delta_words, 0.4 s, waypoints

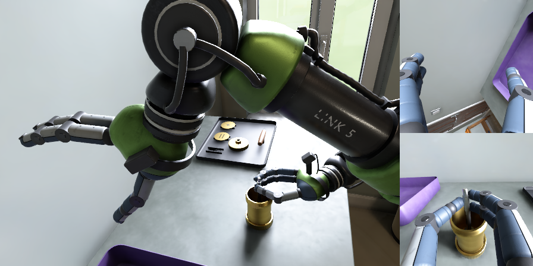R 97 473 505, -98 11 19, 19 -1 98, 5, tips 0 -11 145, 12 11 146, -12 10 147. L -172 204 262, -88 46 15, 45 89 -8, 126, tips 0 75 145, 12 -74 147, -12 -74 147. Base. Camera 598, -6 51 86, 99 12 0

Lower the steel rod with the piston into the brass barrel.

R right 1 down 9 tipaway 0 close 5t500509496i500495498m500492497 L right 0 B500500500
